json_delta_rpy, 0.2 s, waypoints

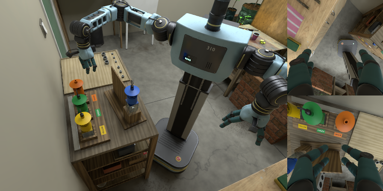R 370 -499 1106, 0 0 -100, -38 -92 0, 32, tips 19 -24 131, 19 24 131, -19 24 131, -19 -24 131. L 341 277 1153, 0 0 -100, 0 -100 0, 112, tips 19 66 131, 19 -66 131, -19 -66 131, -19 66 131. Base. Camera 851 122 1708, -59 -33 -74, -54 84 5

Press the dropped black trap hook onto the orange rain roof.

{"right": {"position": {"x": 0.5, "y": 0.8, "z": 0.3}, "rotation": {"roll": 0.0, "pitch": 0.2, "yaw": -0.3}, "index": {"index_x": 0.0, "index_y": 0.0, "index_z": -0.1}, "middle": {"middle_x": 0.0, "middle_y": 0.1, "middle_z": -0.1}, "ring": {"ring_x": 0.0, "ring_y": 0.7, "ring_z": -0.3}}, "left": {"position": {"x": 0.7, "y": 1.7, "z": -0.6}}, "base": {"forward": -14.1, "left": -15.9, "turn_left": 0.0}}
